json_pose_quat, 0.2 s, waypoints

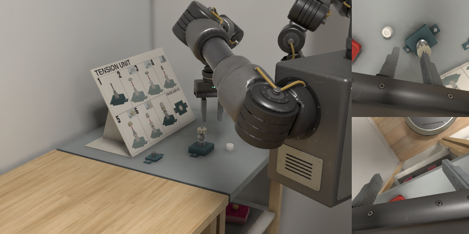R 306 -124 191, -10 -10 -99, -10 99 -9, 110. L 567 -35 116, 0 0 -100, 47 88 0, 39. Camera -559 951 637, 76 -57 -33, -60 -80 1
{"right": {"position": [0.306, -0.124, 0.191], "rotation": [0.054, 0.047, -0.996, 0.050], "gripper": 0.110}, "left": {"position": [0.567, -0.035, 0.116], "rotation": [0.000, -0.240, -0.971, 0.000], "gripper": 0.039}}

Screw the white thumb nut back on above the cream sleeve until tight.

{"right": {"position": [0.306, -0.125, 0.191], "rotation": [0.050, 0.042, -0.997, 0.047]}, "left": {"position": [0.548, -0.069, 0.094]}}
